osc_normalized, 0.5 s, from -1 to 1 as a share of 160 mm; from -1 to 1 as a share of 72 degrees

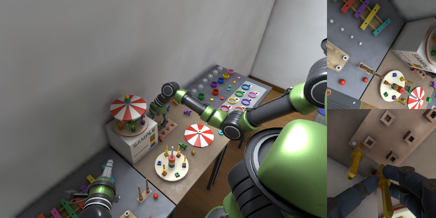R 641 -90 75, -14 7 -99, -72 -69 5, 3, tips 0 -11 145, 12 10 147, -12 10 146. L 437 368 337, 52 -27 -81, 44 -73 52, 126, tips 0 75 145, 12 -74 147, -12 -74 147. Base. Camera 123 457 934, 48 -53 -70, -75 -67 0

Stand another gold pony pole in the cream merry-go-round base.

[-0.201, -0.143, 0.214, -0.062, -0.280, 0.440, 1.00, 0.000, 0.000, 0.000, 0.000, -0.008, -0.001, 0.000, -0.011, -0.001, 0.000, 0.000, 0.000, 0.000, 0.000, 0.000, -1.00, 0.000, 0.000, 0.000, 0.000, 0.000, 0.000, 0.000, 0.000, 0.000, 0.000, 0.000, 0.000]
